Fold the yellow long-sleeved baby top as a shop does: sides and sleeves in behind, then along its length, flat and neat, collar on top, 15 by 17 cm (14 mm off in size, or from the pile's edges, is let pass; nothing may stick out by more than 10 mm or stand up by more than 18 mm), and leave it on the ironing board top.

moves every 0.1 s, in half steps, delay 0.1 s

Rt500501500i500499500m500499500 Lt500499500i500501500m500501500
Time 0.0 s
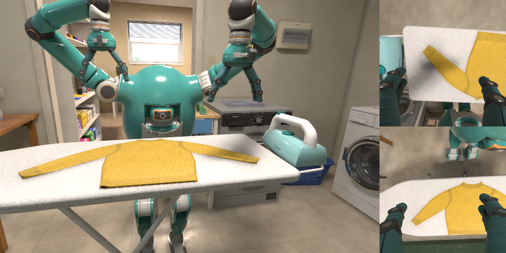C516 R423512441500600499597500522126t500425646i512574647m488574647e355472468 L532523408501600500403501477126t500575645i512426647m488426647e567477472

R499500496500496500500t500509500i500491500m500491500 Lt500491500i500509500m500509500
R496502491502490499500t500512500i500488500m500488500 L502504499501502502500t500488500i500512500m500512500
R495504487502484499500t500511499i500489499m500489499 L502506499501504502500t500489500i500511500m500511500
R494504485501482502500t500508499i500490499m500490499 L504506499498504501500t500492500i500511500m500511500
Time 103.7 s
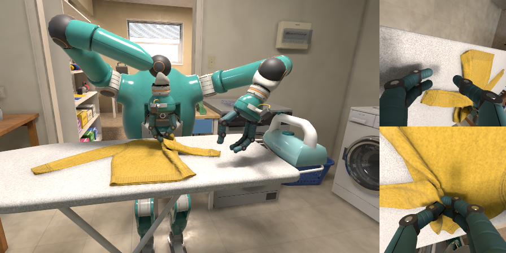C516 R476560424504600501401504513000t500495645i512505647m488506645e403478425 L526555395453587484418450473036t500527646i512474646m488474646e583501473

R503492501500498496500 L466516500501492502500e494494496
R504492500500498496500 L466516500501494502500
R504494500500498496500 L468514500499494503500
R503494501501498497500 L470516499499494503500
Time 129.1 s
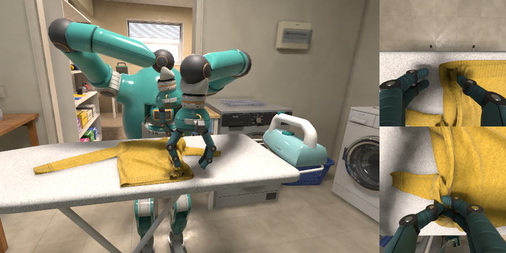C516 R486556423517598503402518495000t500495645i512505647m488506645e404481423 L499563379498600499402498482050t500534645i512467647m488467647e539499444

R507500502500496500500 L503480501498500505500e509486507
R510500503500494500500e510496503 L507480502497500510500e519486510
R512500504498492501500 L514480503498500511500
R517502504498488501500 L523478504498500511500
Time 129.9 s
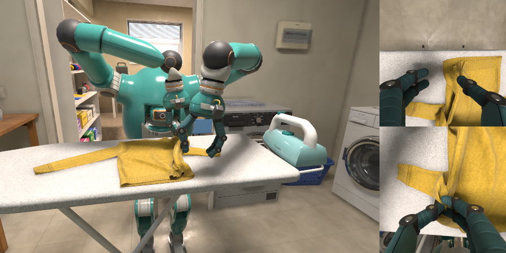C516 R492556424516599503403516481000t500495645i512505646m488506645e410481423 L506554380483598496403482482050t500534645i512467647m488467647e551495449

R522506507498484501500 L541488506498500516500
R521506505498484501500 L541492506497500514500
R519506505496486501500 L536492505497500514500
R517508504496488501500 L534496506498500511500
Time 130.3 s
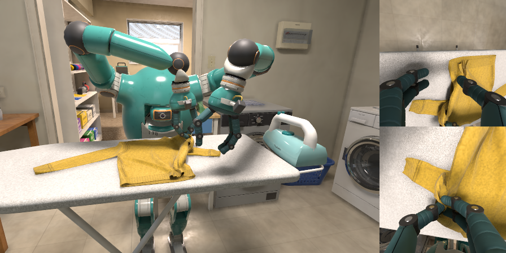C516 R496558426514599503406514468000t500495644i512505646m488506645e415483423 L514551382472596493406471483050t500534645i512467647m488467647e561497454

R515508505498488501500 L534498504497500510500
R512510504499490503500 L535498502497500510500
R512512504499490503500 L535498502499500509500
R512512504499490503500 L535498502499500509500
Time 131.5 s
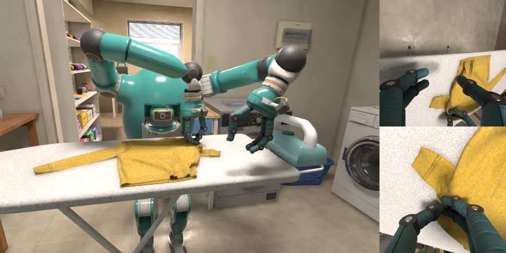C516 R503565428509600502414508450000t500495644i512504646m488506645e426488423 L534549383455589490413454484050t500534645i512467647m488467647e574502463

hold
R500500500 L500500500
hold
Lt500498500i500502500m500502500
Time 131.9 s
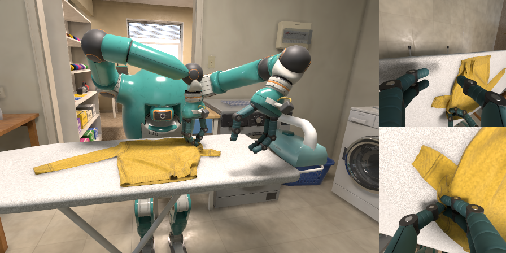C516 R504566428509600502415508449000t500495644i512504646m488506645e427488423 L535549383455589490413454484050t500534645i512467647m488467647e574502463

R500500500501500497500 L491502499t500490500i500510500m500511500
R500500500502500493500e487494499 L478502500500500496500t500488500i500512500m500513500
R500500500502500489500 L468504500503500490500t500488500i500512500m500512500
R498498501502500489500 L465504498503500490500t500495499i500504499m500504499
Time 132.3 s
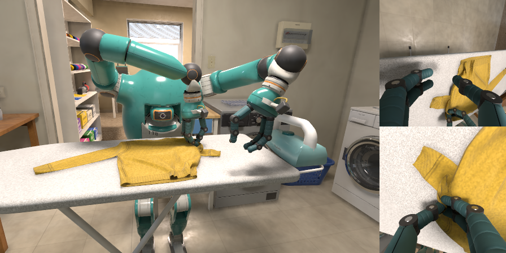C516 R504565428512599502415512449000t500495644i512504646m488506645e426488422 L533549383457590490412456484031t500524645i512476647m488477647e574501462

R498500501504500488500 L463508497503500490500t500499500i500501500m500502500
R500500500503500486500 L461506498502498489500t500496499i500503499m500504499
R497500499502500484500 L456506498502498489500t500487495i500510497m500511496
R498498501502500484500 L456506498504500488500t500500501i500499500m500501500
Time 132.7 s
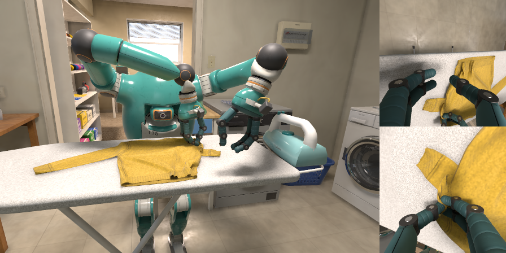C516 R504565428522598504416521449000t500495644i512504646m488506645e420488421 L525551383464593491409463483020t500519645i512481646m488483646e569499459

R498498501503500486500 L457508499504500488500t500496499i500504499m500504499
R499498498503500486500 L459510499503500486500t500505503i500497502m500495502
R500500500503500486500 L459512499503500486500t500503501
R498500501503500486500 L458512497503498486500
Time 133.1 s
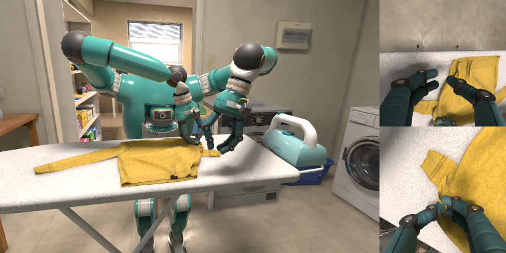C516 R504565428532594506419531450000t500496644i512504646m488506645e414490419 L516553382474596494405473482015t500516645i512483646m488485646e562497455

R498500501502500489500 L461512498503498486500
R499500498502500489500t500524485 L463512499503498486500
R500500500501500491500 L465514498503498486500
R500500500502500493500 L464516497503500486500
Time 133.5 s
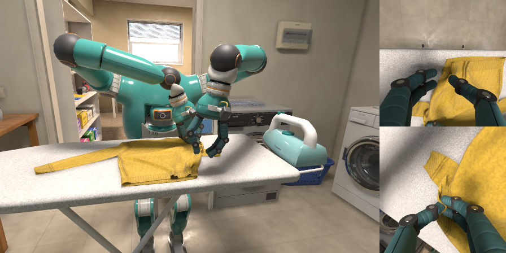C516 R504565428540591508422539450000t500496644i512504646m488506646e409492418 L507555382484599496403483480020t500519645i512482647m488482647e554496450

R500500500 L465516498505500485500
R500500500501500497500 L467518498504498483500
R500500500 L471518498503498486500
L476518499502498489500
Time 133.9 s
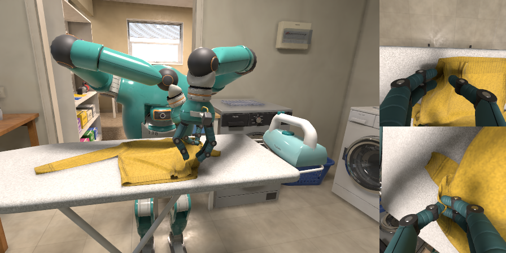C516 R504564428543590508423541451000t500496644i512505646m488506646e407493418 L500559381495600499402495479020t500519645i512482647m488482647e543496446

L485516499
L491516499500500496500
L498516501
L500514500
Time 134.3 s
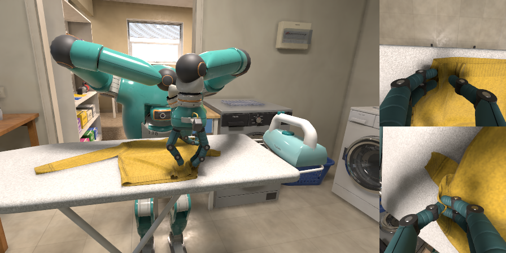C516 R504565428543590508423541451000t500496644i512505646m488506646e407493417 L497563381500600500402500478020t500519645i512482647m488482647e538498444

L500512500
L500512500
L500512500
L500510500
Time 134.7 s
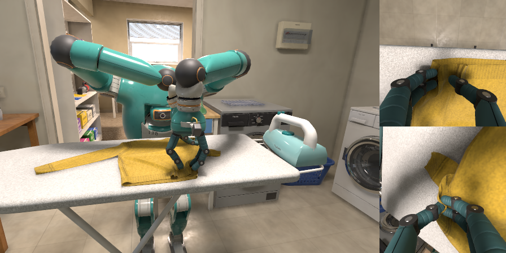C516 R504565428543590508423541451000t500496644i512505646m488506646e407493417 L498565381500600500402500478020t500519645i512482647m488482647e538499444

L500510500e498498501
L500508500
L500504500
hold
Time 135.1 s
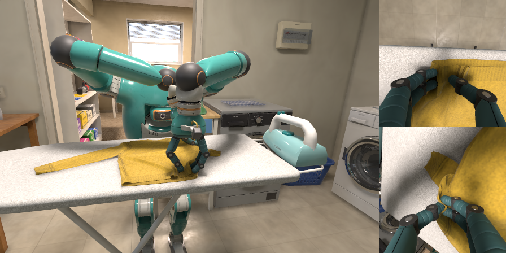C516 R504565428543590508423541451000t500496644i512505646m488506646e407493417 L498567381500600500402500478020t500519645i512482647m488482647e538499444

hold
Lt500496500i500505500m500505500
L503500501
Lt500496500i500505500m500505500
Lt500496500i500505500m500505500
L502500499t500496500i500505500m500505500
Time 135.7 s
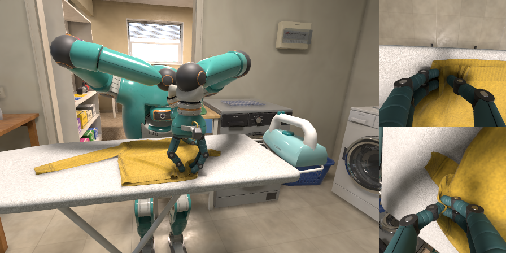C516 R504565428543590508423541451000t500496644i512505646m488506646e407493417 L498567381500600500402500478012t500515645i512486647m488487647e538499444

Lt500496500i500505500m500505500
L504500500t500496500i500506500m500505500
Lt500496500i500506500m500505500
Lt500496500i500506500m500506500
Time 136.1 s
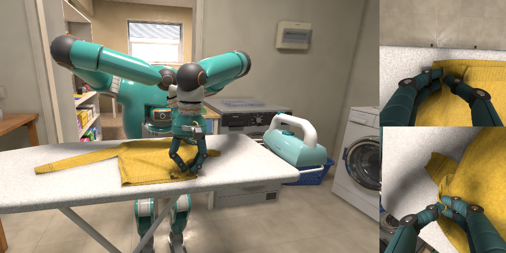C516 R504565428543590508423541451000t500496644i512505646m488506646e407493417 L498567381500600500402500478001t500510645i512492647m488492647e538499444

Lt500496501i500506500m500506500
Lt500495500m500506499
Lt500497499i500503499m500503499
Lt500487494i500512495m500512495
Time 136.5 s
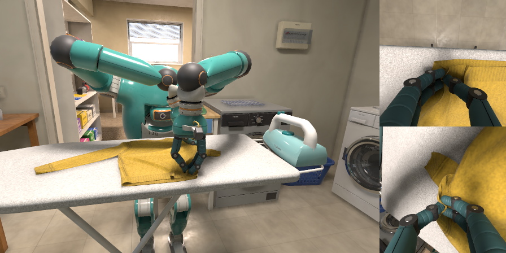C516 R504565428543590508423541451000t500496644i512505646m488506646e407493417 L499567381500600500402500478000t500508647i512496648m488496648e539499444

Lt500477487i500520490m500519490
Lt500470482i500525486m500525486
Lt500471482
R503500501 L502498499
L504498500
R505500502 L504496500499500503500
R505500502 L504496500
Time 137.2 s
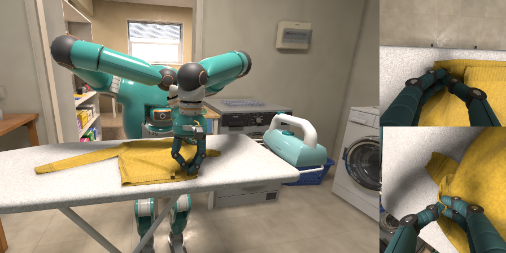C516 R504565428543590508423541451000t500496644i512505646m488506646e407493417 L499567381500600500402500478000t500507646i512498648m488497648e539499444

R507500502 L506496500500500504500
R507500502 L508496499
R508500503 L509496501499502503500
R508500503 L509496501499502503500
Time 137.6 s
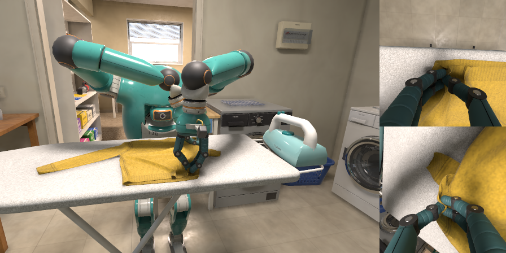C516 R505565429543590508423541451000t500496644i512505646m488506646e408493417 L500566381498600499402498479000t500507646i512498648m488497648e541499445

R508500503 L511496500500502504500
R508500503 L511496500
R508500503 L513498499500500504500
R508500503 L513498499
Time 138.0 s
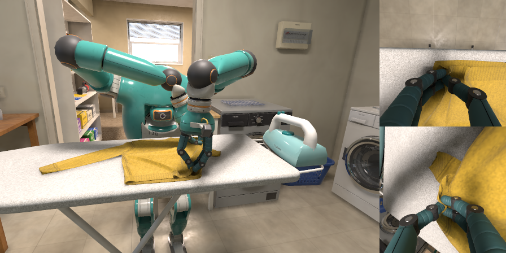C516 R507565429543590508423541451000t500496644i512505646m488506646e410493418 L502565381495600499402495480000t500507646i512498648m488497648e544499446

R508500503 L513500499500500504500
R507500502 L513500499500502504500
R507500502e510490505 L515500499
R508500503e510490505 L515500499499500503500
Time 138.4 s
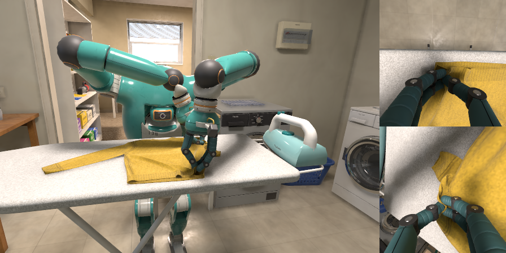C516 R508565430543590508423541451000t500496644i512505646m488506646e412493418 L505565381492600499402492480000t500507646i512498648m488497648e547499446

R508500503e511498502 L517502500500500504500
R508502503e508504499 L517504500500502504500
R507500502 L516502498
R505500502 L515502499499500503500
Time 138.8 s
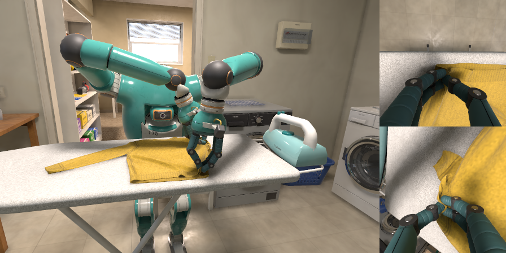C516 R510565431543590508423541451000t500496644i512505646m488506646e414492418 L508566381489599498402489481000t500507646i512498648m488497648e550500448

R505500502 L515502501499500503500
R507500502 L515502499499500503500
R505500502 L513502499499500503500
R503500501 L510504498
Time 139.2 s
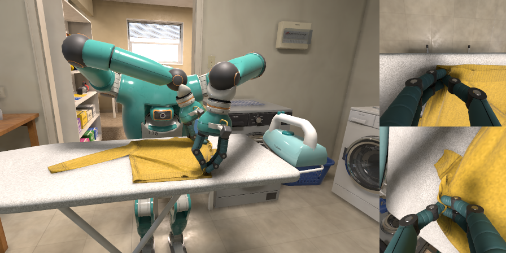C516 R511564431543590508423541451000t500496644i512505646m488506646e415492418 L511566381488599498403487482000t500507646i512498648m488497648e553500449

R503500501 L506502500
hold
hold
hold
